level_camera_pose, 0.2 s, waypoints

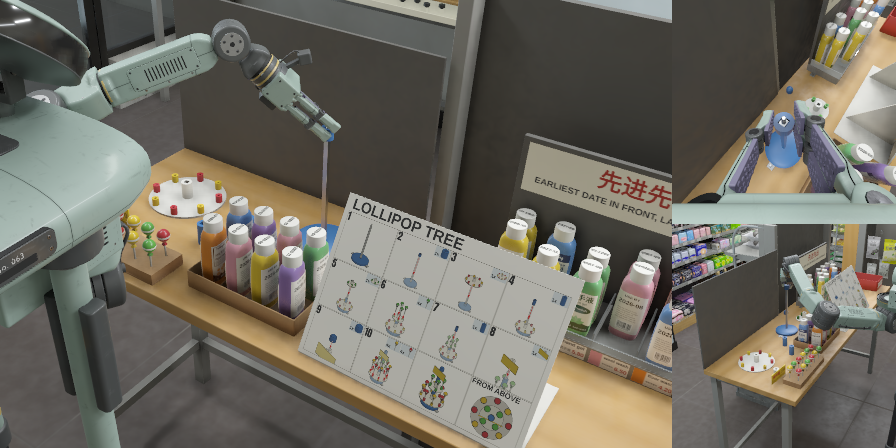R 7 657 1343, 73 68 4, 6 0 -100, 24. Base. Camera 946, 2 55 83, 100 -4 0
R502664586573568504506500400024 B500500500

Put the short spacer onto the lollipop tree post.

R502674586573568504506500400017
